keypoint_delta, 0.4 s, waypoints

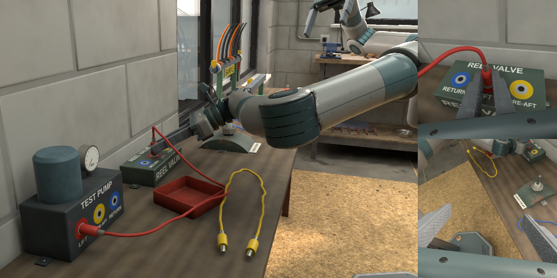R 390 48 1372, -34 68 -65, -64 33 69, 128. L -143 363 1036, -88 48 -4, -5 -1 100, 17. Camera 438, 0 31 95, 100 -1 0

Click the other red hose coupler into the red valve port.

R497501500500499500501500500 L496519501507510481506510514
